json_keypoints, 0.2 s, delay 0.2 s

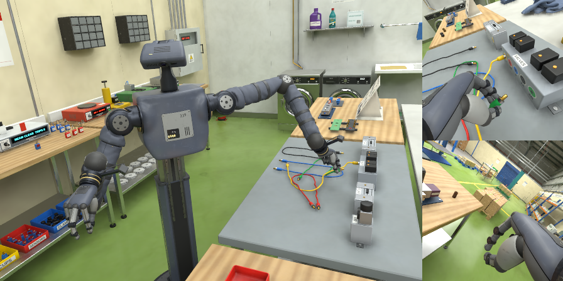R 492 -408 244, 32 -14 -94, 81 -47 35, 19, tips 11 23 124, 20 37 119, 4 78 126, -10 41 60, -22 40 54. L 263 713 76, 27 25 -93, 67 -74 0, 10, tips 16 -34 124, 23 -60 125, 8 -58 125, -10 -42 56, -22 -42 51. Base. Camera 1407 -352 778, -88 34 -33, 38 92 -8
{"right": {"points": [453.5, -391.1, 356.3, 476.6, -398.8, 237.2, 508.3, -417.3, 251.0], "thumb": [11.4, 23.3, 123.6], "index": [20.0, 36.8, 119.0], "middle": [3.6, 78.2, 125.5], "ring": [-9.8, 41.2, 59.8], "little": [-21.6, 40.2, 54.3]}, "left": {"points": [230.7, 683.4, 187.8, 273.6, 702.0, 76.3, 253.4, 724.4, 76.3], "thumb": [16.1, -34.0, 123.9], "index": [23.2, -60.0, 125.0], "middle": [8.0, -58.4, 125.0], "ring": [-10.1, -42.5, 56.0], "little": [-21.9, -41.7, 51.2]}, "base": [0.0, 0.0, 0.000]}

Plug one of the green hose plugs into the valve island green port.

{"right": {"points": [453.3, -391.2, 356.3, 476.6, -399.0, 237.3, 508.0, -417.3, 250.9], "thumb": [11.4, 23.4, 123.6], "index": [20.0, 37.6, 119.1], "ring": [-9.8, 41.1, 59.8], "little": [-21.0, 40.2, 53.8]}, "left": {"points": [261.1, 714.1, 181.9, 284.8, 721.5, 64.1, 272.2, 737.0, 64.2], "thumb": [21.0, -60.8, 112.9], "index": [21.1, -47.9, 120.3], "middle": [5.8, -44.6, 118.1], "ring": [-10.6, -42.0, 56.4], "little": [-21.2, -40.8, 52.1]}, "base": [-0.3, 0.0, 0.000]}
